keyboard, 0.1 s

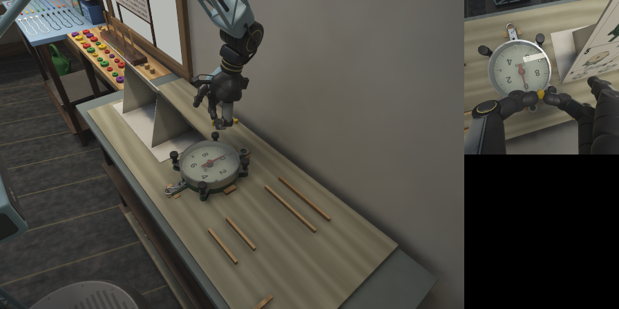R -45 555 733, -26 97 -1, -36 -9 93, 7, tips 0 -18 158, 30 95 176, 0 13 161, -30 95 176. Camera 722, 1 69 72, 100 -1 0

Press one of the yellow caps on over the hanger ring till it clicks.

> d16 f19 w3 x7
